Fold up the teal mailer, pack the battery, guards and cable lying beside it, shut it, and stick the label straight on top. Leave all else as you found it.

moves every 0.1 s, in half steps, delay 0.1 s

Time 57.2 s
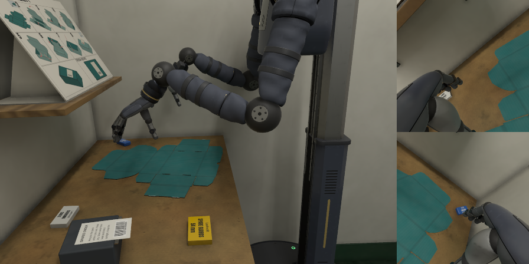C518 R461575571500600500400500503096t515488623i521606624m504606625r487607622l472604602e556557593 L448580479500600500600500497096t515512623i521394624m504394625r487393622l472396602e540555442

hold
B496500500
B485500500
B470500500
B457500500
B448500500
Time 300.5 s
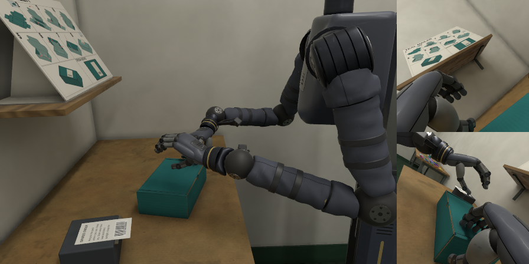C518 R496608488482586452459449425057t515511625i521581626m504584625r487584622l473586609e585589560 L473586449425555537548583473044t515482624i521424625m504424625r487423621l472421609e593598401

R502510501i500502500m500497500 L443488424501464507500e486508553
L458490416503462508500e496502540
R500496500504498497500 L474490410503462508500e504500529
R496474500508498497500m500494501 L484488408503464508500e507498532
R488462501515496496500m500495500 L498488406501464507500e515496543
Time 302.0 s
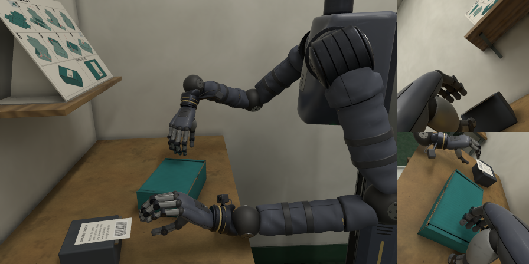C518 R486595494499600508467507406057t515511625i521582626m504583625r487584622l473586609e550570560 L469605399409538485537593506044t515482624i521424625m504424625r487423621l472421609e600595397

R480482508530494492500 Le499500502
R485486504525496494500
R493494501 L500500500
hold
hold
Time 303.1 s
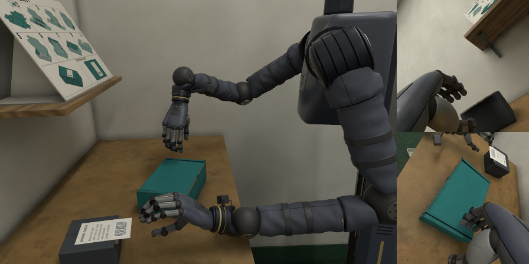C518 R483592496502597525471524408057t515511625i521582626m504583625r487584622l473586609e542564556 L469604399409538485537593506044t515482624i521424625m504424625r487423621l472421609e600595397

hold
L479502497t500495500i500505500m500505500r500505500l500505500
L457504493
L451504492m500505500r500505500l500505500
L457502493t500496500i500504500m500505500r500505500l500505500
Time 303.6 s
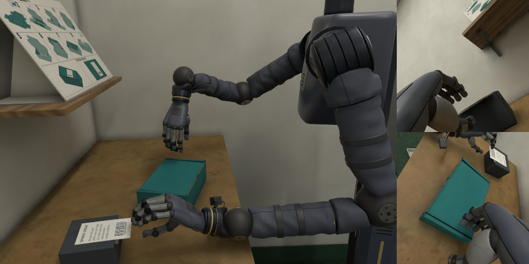C518 R483592496502597525471524408057t515511625i521582626m504583625r487584622l473586609e542564556 L462605398409538485537593506035t515478624i521429625m504429625r487428621l472426609e593597397

L468500493t500496500i500504500m500505500r500505500l500505500
L479498497t500496500i500504500m500505500r500505500l500505500
Lt500496500i500504500m500505500r500505500l500505500
L497500501t500496500i500504500m500505500r500505500l500505500
L500500500t500496500i500504500m500506500r500505500l500505500
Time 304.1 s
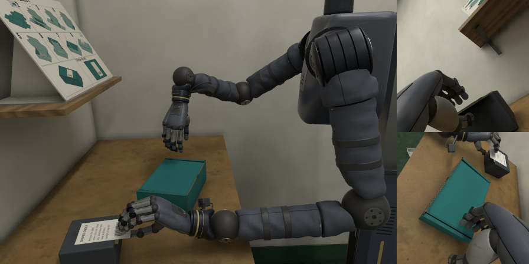C518 R483592496502597525471524408057t515511625i521582626m504583625r487584622l473586609e542564556 L457605397409538485537593506022t515472624i521435625m504436626r487436622l472434609e588599397

Lt500496500i500504500m500506500r500505500l500506500
Lt500496500i500504500m500506500r500505500l500506500
Lt500495500i500504500m500506500r500505500l500506500
Lt500495500i500505500m500506500r500505500l500506500
Lt500495500i500505500m500506500r500505500l500506500
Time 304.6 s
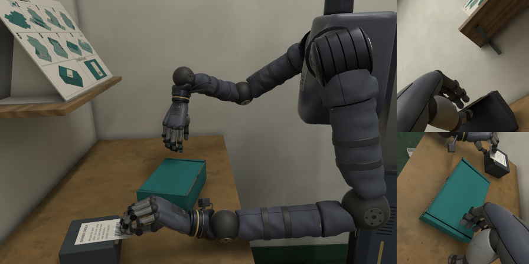C518 R483592496502597525471524408057t515511625i521582626m504583625r487584622l473586609e542564556 L457605397409538485537593506007t515466624i521441625m504446626r487444622l472443609e588599397

Lt500495500i500505500m500502499r500505500
Lt500495500i500505500m500500499
Lt500499500i500505500m500500499
L498498499t500494498i500502499m500504499r500504500l500503500
L500482500t502482493i499508496m501508497r501503499
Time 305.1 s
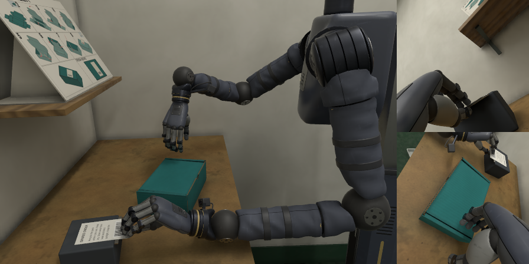C518 R483592496502597525471524408057t515511625i521582626m504583625r487584622l473586609e542564556 L457605397409538485537593506000t515462625i521447626m504447626r487449622l472448609e588599397

L502464501t503471486i499513493m501510495r501505498
L513454502t504470485i499514493m501510495r501506497
L522446504i499515493m500510495r501504498l500501500
L529440505499500502500t503474487i498516493
L533438505
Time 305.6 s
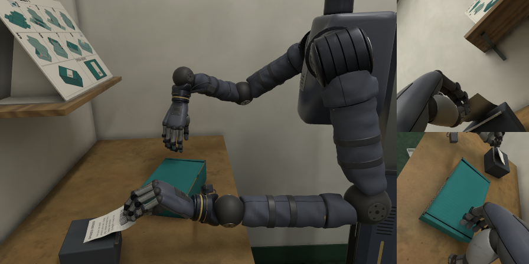C518 R483592496502597525471524408057t515511625i521582626m504583625r487584622l473586609e542564556 L461592397409538485537593506000t516457623i521447625m503449625r488454619l472451610e593598404

L536432504i499516492e532492535
L538430505e529492542
L524454505i502518491r500499500e517496530
hold
hold
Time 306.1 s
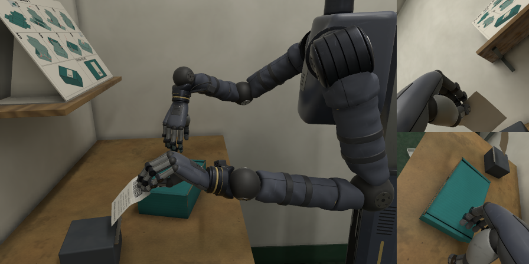C518 R483592496502597525471524408057t515511625i521582626m504583625r487584622l473586609e542564556 L468579399409537485537593506000t517457623i523447625m503449625r489454619l472451609e599597412

Lt501475487i497516492
L498500504
L485500522500504500500
L471500542498508499500
L462500551497508501500e465510512
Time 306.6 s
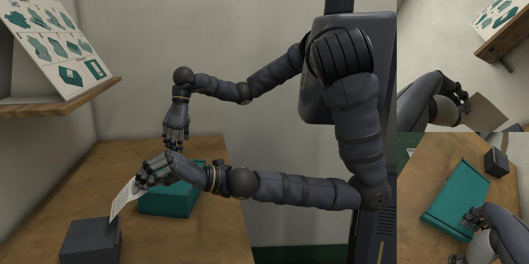C518 R483592496502597525470524408057t515511625i521582626m504583625r487584622l473586609e542564556 L465579403408537487537593504000t517457623i523447625m503449625r489454619l472451609e596598414

L464502552497508501500t500475487m502510494e466508506
L477502553498508499500e478506500
L489500557498510499500
L494500559496512500500e490502489
L495500562496512500500e490502480
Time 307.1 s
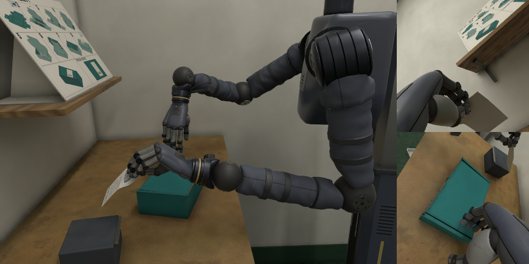C518 R483592496502597525471524408057t515511625i521582626m504583625r487584622l473586609e542564556 L459579419407537494537593498000t517457623i523447625m505449625r489453619l472451609e590599414

L500502560496512500500e492502474
L507502559496512500500e495500469
L512502559497512501500e493500463
L512500559497514501500e489500459
L514502558496514500500e485500457
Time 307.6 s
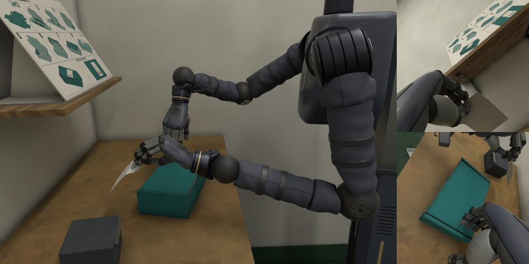C518 R483592496502597525471524408057t515511625i521582626m504583625r487584622l473586609e542564556 L460580436407536504536593491000t517457623i523447625m505449625r489453619l472451609e588600405

L519502558496512498500e484498455
L521500559498512499500e479496455
L522500557497512501500e475496455
L532502549496512500500t499476488i496517492m500511494e480494453
L540502541496512500500e496494463
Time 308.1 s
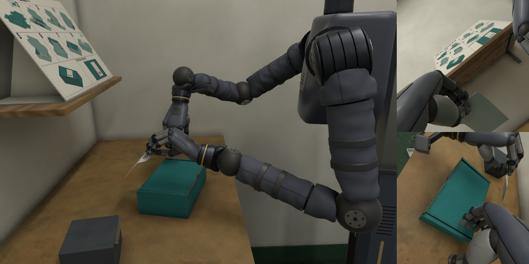C518 R483592496502597525471524408057t515511625i521582626m504583625r487584622l473586609e542564556 L467580451408537513535592484000t517457623i524447625m504449626r489453619l472451609e582599393

L546500538497510501500e513494482
L548504538497510501500m502512493
L551514533498510499500
L551524524498508499500i494516492m503513492e531490486
L532520511e522494491
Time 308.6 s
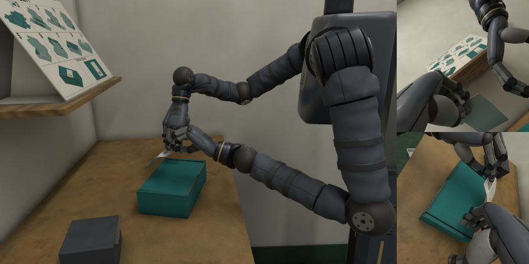C518 R483592496502597525471524408057t515511625i521582626m504583625r487584622l473586609e542564556 L480583461409538520533592478000t517457623i524448625m502449626r489454619l472451609e588597389

L512508503e506498496
Lm499510495e499500497
hold
L499500502
L498498514497502501500m502512493
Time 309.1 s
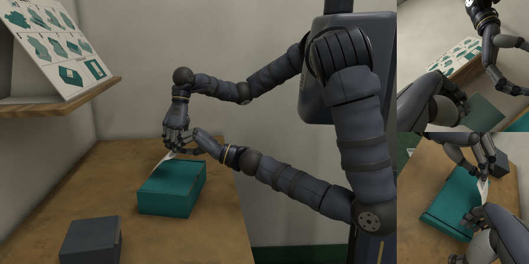C518 R483592496502597525471524408057t515511625i521582626m504583625r487584622l473586609e542564556 L482584461410538520533592478000t515457623i520447625m502450625r489454619l472451609e589596389

L498496528e488508516
L499500530496502500500e485508517
L499508526m497508496e490506515
L499512515497500501500
L502514505499500502500m498509495
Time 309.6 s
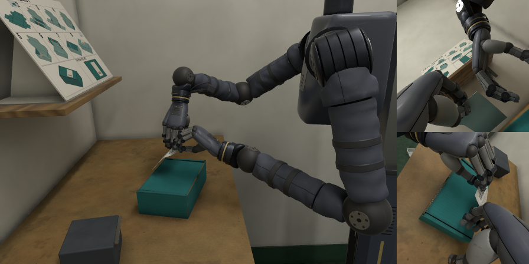C518 R483592496502597525471524408057t515511625i521582626m504583625r487584622l473586609e542564556 L481585468409538520532591475000t515457623i520447625m505449626r489454619l472451609e586598392

L507516499m500511493
R497500496 L512518494
R485500486 L518522495501500503500
R470502475 L522528495500500504500
R471506464 L522534495500500504500m503512493
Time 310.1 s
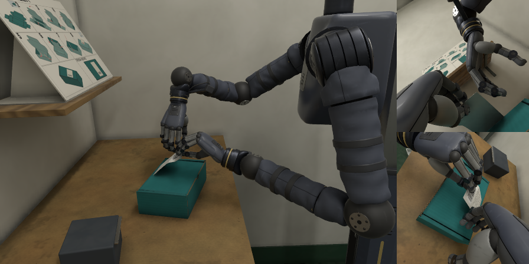C518 R480592493503597525471524408057t515511625i521582626m504583625r487584622l473586609e539563553 L485591467409536520530592475000t515457623i520447625m502450625r489454619l472451609e585597387

R478510458500502500500 L520536494503500504500
R483510456 L517538497503500504500m502511493
R488512455 L512534497m499509495
R491514454 L507520499499500502500
R491516458
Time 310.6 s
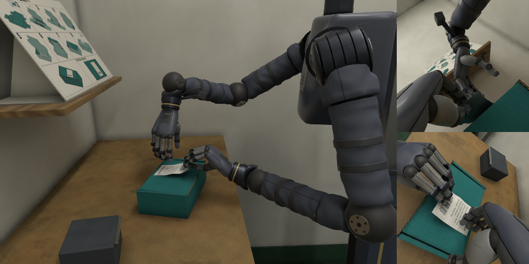C518 R475596481503597525470525408057t515511625i521582626m504583625r487584622l473586609e535562543 L489600466408533520528593476000t516457623i520447625m506449625r489454619l472451609e584596383

R494522475 L498502499
R499526493 L496500500m500511494
R500526500 L496500503
R500522500
R501522503i500502500 Lm497510494
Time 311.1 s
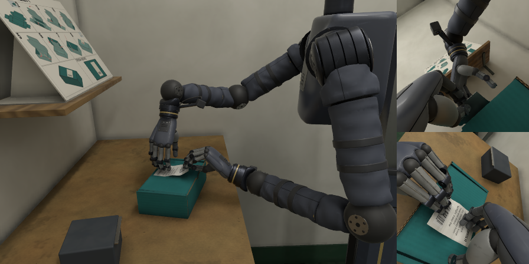C518 R474600477502597524470523408056t515511625i521579625m504583625r487584622l473586609e535564540 L488600466408533520528593476000t516457623i521447625m508449625r489454619l472451609e583596383

R502524505
R501524507i500506501
Ri501508501 Lm503511494
Ri501509501
Ri501510501
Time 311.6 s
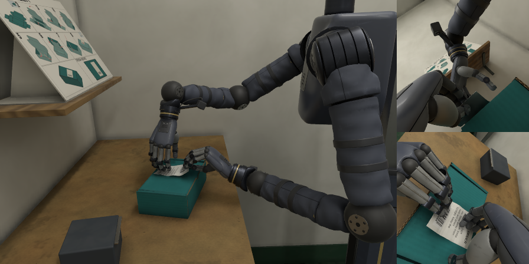C518 R474601476502597522470522407054t515511625i521577625m504582625r487584622l473586609e535564540 L488600466408533520527593476000t516458623i520447625m508449625r489454619l472451609e583596384

Ri501511501 Lt500481492i499513494m497508496
Ri500512501 L497498501t499493497i499504498m498503498
Ri500513501 Lt500501500i500499500m500499500r500499500l500499500
Ri500514501 Lt500502500i501498500m501498500r500498500l500497500
Ri501515500 Lt500502500i500496500m501497500r500496500l500496500
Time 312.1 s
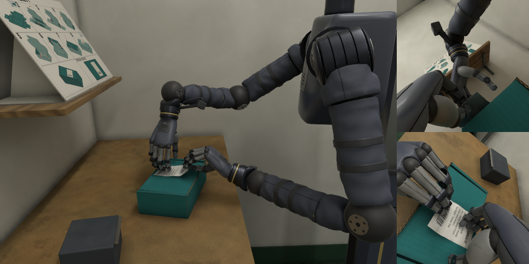C518 R474601477502598522470522407055t515511625i521579625m504583625r487584622l473586609e535565540 L488600466408532520527593476000t516461624i520446625m507448625r489453619l472450609e583596384

Lt500502499i500495500m501496500r500495500l500495500
Ri500516500 Lt499508500i500491501m500492500r500490501l500488500
Ri500516500 Lt499508499i500492501m498492500r500491501
Ri500517500 Lt499508500m498493500r499490502l500494500
Lt498506500i500497500m499496500r499492501l500494500
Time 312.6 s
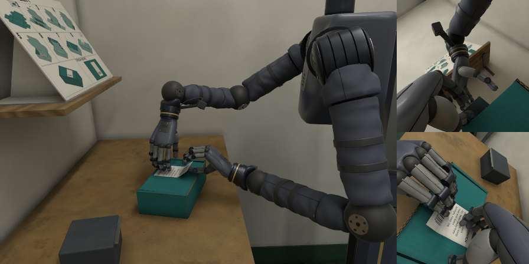C518 R474601477502598522470522407056t515511625i521580625m504583625r487584622l473586609e535565540 L489599467408532520527593476019t516471624i520437625m506438625r488441621l473437609e583596384

Ri500517499 L496502498499500497500m498497500
Ri500517499 L494502499497500483500t498504500
Ri500518499 L489502499492500470500e550500530
L489502499492500465500e552500540
Ri501518499 L490500498492500465500t498503501e538502540
